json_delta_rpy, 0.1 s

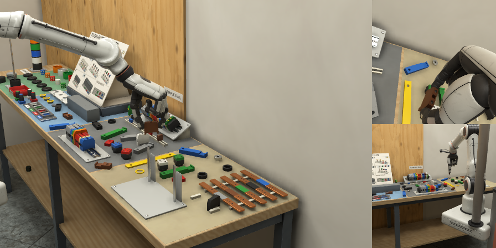R 590 -392 924, 0 -1 -100, 67 -74 1, 26, tips 21 33 177, 21 98 178, 9 64 89, -15 61 79, -31 60 72. Base. Camera -709 -1437 1532, 77 53 -34, 57 -82 0

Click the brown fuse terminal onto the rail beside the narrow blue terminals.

{"arm": {"position": {"x": -7.4, "y": 22.0, "z": 0.4}, "rotation": {"roll": 0.1, "pitch": 0.0, "yaw": 2.7}, "grip": 0.08}}
